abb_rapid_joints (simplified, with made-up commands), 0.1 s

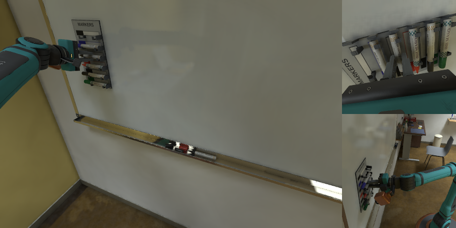R joints -58 -9 95 -65 41 -22, 528 500 1267, 91 34 -22, -21 -8 -98, 15. Camera 221 -278 1432, 63 59 -52, 69 -73 1
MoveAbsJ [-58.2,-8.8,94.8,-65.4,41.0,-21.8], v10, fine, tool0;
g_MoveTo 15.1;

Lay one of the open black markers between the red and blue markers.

MoveAbsJ [-58.2,-8.8,94.8,-65.4,41.1,-21.8], v10, fine, tool0;
g_MoveTo 0.3;
